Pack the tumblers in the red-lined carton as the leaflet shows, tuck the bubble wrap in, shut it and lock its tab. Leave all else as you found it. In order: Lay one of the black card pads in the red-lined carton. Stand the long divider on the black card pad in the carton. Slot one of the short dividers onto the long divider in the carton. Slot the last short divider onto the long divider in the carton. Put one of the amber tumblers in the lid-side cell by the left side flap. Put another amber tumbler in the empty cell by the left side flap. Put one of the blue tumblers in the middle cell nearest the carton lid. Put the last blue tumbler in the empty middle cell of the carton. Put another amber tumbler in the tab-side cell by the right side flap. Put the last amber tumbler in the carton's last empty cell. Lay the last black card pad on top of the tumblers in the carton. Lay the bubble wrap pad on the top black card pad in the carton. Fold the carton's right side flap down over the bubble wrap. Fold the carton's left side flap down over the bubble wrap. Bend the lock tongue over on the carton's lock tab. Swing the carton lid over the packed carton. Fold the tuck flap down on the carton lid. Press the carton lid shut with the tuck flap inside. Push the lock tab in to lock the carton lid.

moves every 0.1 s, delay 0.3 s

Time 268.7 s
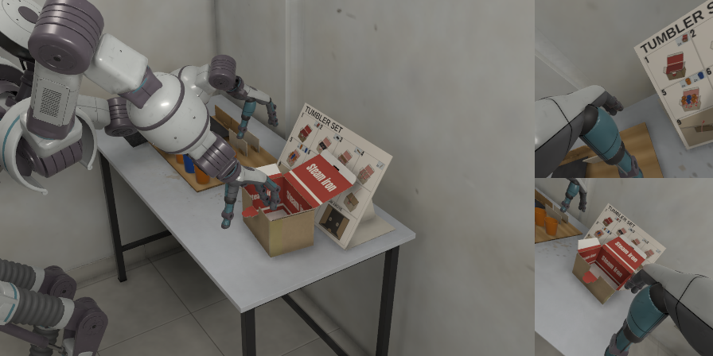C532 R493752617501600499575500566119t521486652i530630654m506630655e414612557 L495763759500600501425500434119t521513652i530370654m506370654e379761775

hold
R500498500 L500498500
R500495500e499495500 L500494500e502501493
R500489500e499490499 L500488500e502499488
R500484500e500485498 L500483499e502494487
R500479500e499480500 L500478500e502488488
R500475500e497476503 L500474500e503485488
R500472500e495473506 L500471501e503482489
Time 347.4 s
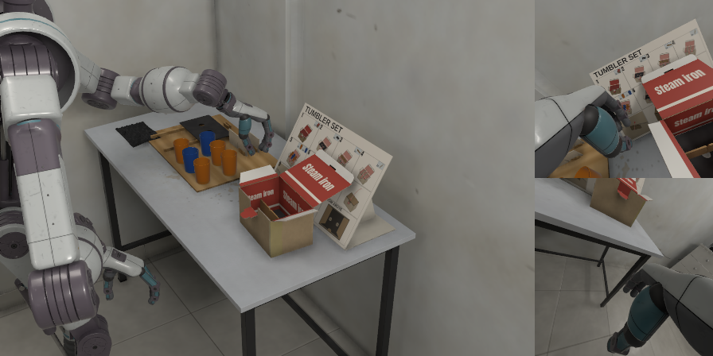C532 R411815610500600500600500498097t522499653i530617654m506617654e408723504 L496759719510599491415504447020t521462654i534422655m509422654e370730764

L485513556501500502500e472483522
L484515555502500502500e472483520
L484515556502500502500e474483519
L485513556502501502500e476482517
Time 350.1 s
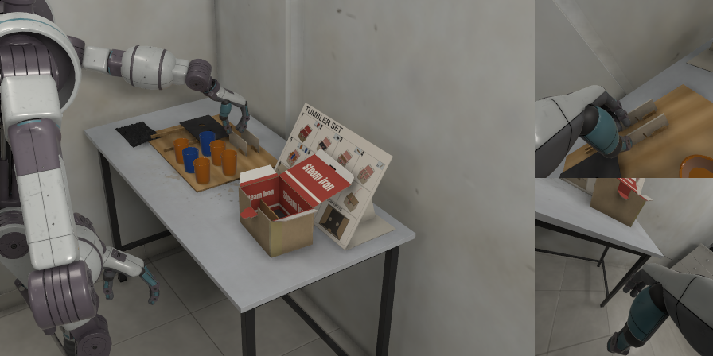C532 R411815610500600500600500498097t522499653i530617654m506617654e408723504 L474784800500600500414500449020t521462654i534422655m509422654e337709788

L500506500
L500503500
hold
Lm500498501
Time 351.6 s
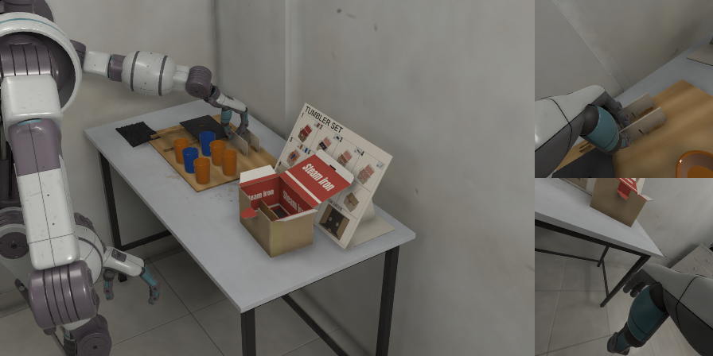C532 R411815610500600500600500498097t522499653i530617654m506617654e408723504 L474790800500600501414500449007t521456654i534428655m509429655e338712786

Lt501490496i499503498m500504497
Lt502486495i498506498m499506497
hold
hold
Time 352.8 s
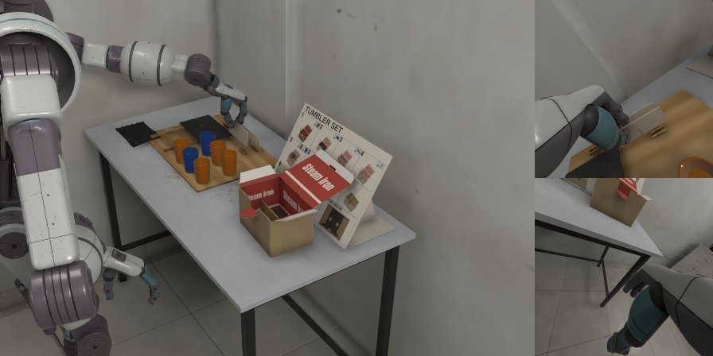C532 R411815610500600500600500498097t522499653i530617654m506617654e408723504 L474777799501600501414501449000t521451653i533433654m508433654e337707789

L516477455499513500500
L518482450500514500500e520501499
L519487446500515501500e523503497
L520487445500515500500e525505495
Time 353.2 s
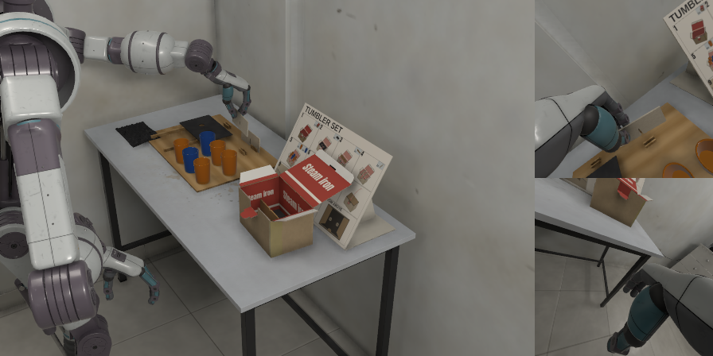C532 R411815610500600500600500498097t522499653i530617654m506617654e408723504 L478762787500600501409501459000t521451653i533433654m508433654e339703791

L520488446499516500500
L519489445499516500500
R500500500 L519489446499515500500
L519488446499515500500
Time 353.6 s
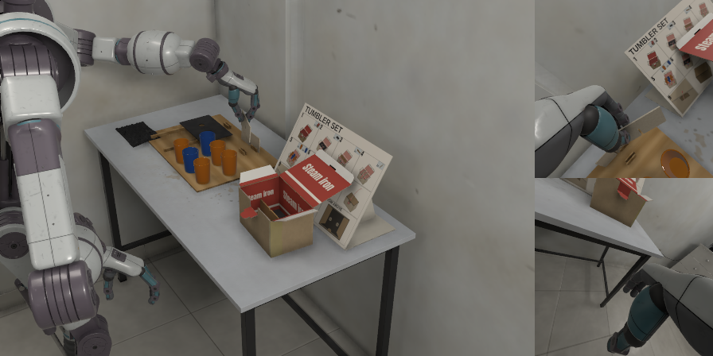C532 R411815610500600500600500498097t522499653i530617654m506617654e408723504 L484757768500600501403500476000t521451653i533433654m508433654e347704790

L520488446499516500500
L520488446499516500500
L519488445500515500500e536502487
L519489445500515500500e537501486
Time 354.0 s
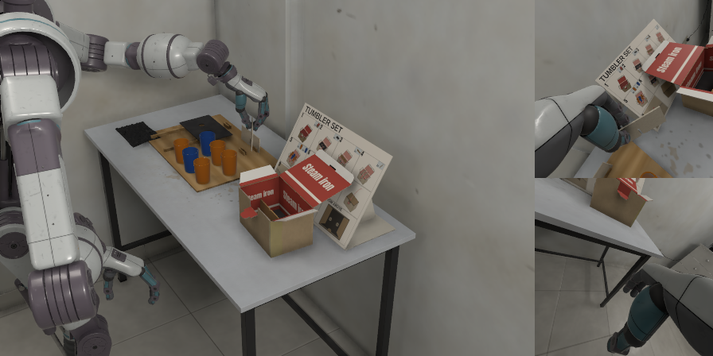C532 R411815610500600500600500498097t522499653i530617654m506617654e408723504 L493752744500600500400500501000t521451653i533433654m508433654e359708786

L520487446500515500500e538500484
L519489446499515500500e538502482
L519488446499515500500
L519488446499516500500
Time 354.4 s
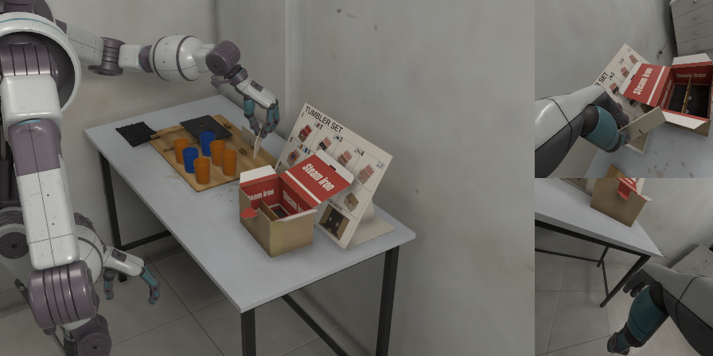C532 R411815610500600500600500498097t522499653i530617654m506617654e408723504 L501748722500600501402500522000t521451653i533433654m508433654e373709781

L519488445499516500500
L519489445499515500500
L519490445500515500500
L519492446500515499500
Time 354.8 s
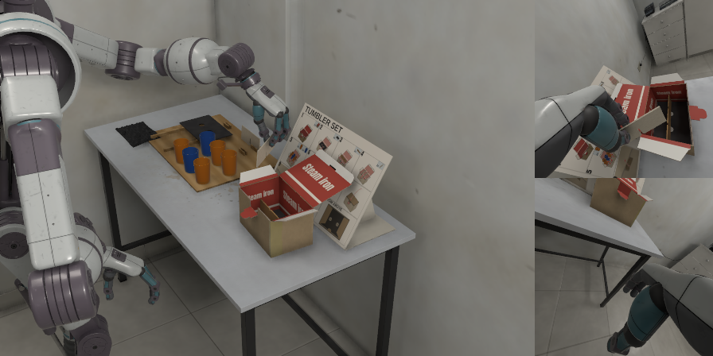C532 R411815610500600500600500498097t522499653i530617654m506617654e408724504 L508743700500600500410500543000t521451653i533433654m508433654e389709773

L518501449500514499500
L516514454499513500500e527501471
L512528466499510500500
L508536480499506499500
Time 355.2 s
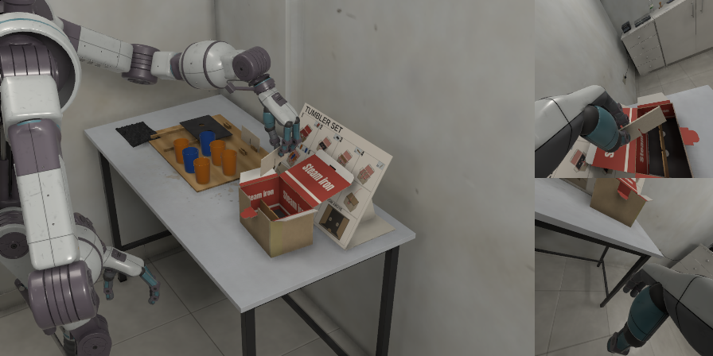C532 R411815610500600500600500498097t522499653i530617654m506617654e408723504 L516740678500600500421500561000t521451653i533433654m508433654e405708761

L502536491
L501525498
L500512500
L500505500500500500500t500489497
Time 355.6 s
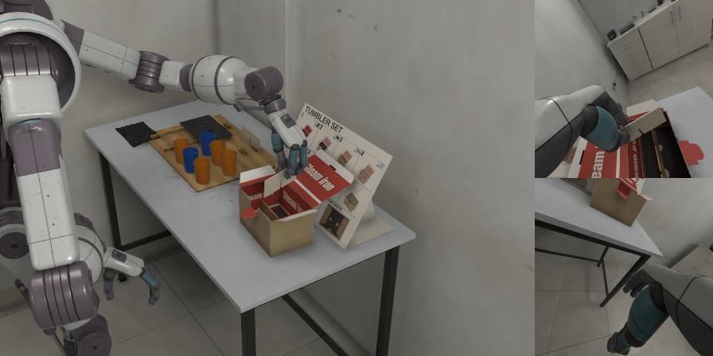C532 R411816610500600500600500498097t522499653i530617654m506617654e408723504 L520751665499600500429500570000t521451653i533433654m508433654e413710751

hold
hold
hold
hold
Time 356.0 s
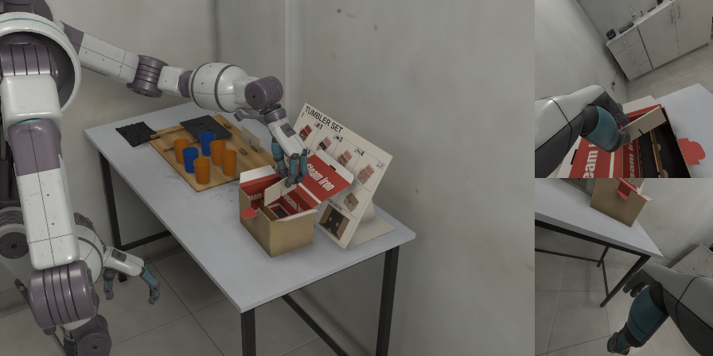C532 R411815610500600500600500498097t522499653i530617654m506617654e408723504 L520756665500600499429500570000t521451653i533433654m508433654e411713749

hold
L499505502497500497500
L498510503494500495500
L496516504494500496500
L498516503495500497500
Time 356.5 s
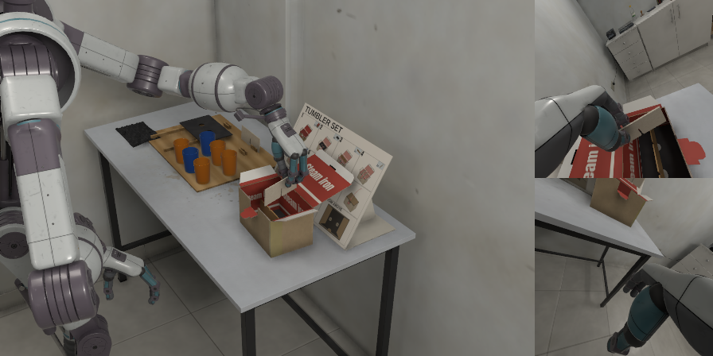C532 R411815610500600500600500498097t522499653i530617654m506617654e408723504 L520756665500600499429500570000t521451653i533432655m508433654e411713749

L500517501497502498500
L501519499499505500500
L503517497500510500500
L503516497500514500500
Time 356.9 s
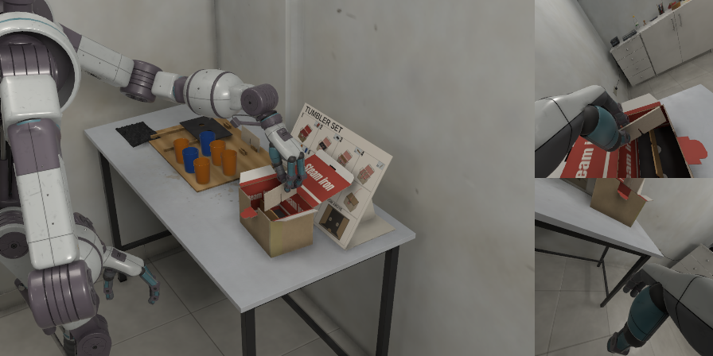C532 R411815610500600500600500498097t522499653i530617654m506617654e408723504 L519762666505600492429510570000t521451653i533432655m508433654e406718750

L504516497500516500500
L503516498500516500500
L503515497500512500500
L502513499500508500500
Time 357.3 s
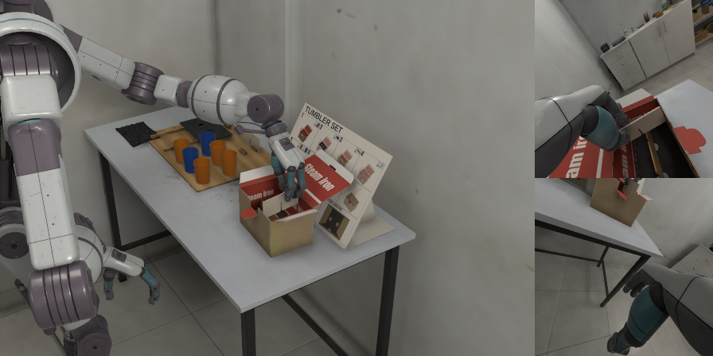C532 R411815610500600500600500498097t522499653i530617654m506617654e408723504 L520769665504599491441510580000t521451653i533432655m508433654e407719748

L500508499
L500503500
hold
hold
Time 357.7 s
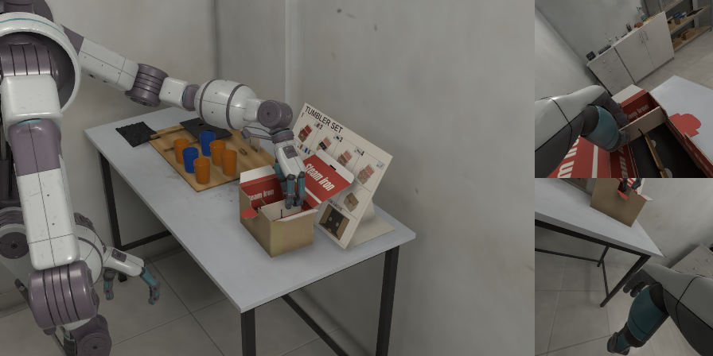C532 R411815610500600500600500498097t522499653i530617654m506617654e408723504 L521774664503599490454510588000t521451653i533432655m508433654e411719744

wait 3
L500503500
L500505500501500501500
L500507499
L501507499
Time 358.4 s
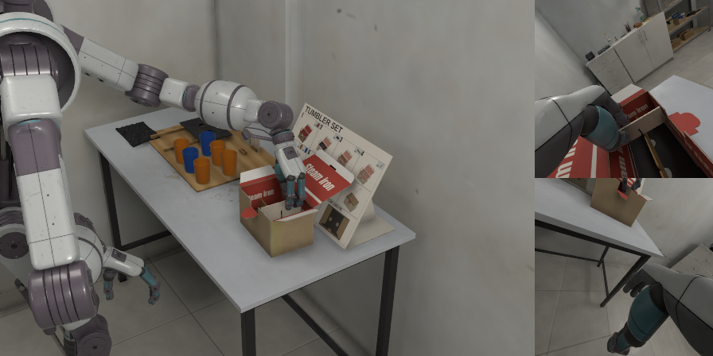C532 R411815610500600500600500498097t522499653i530617654m506617654e408723504 L521775664503599490454510588000t521451653i533432655m508433654e411719743

L500509500e501500499
L500510501
L500510501
L500512500
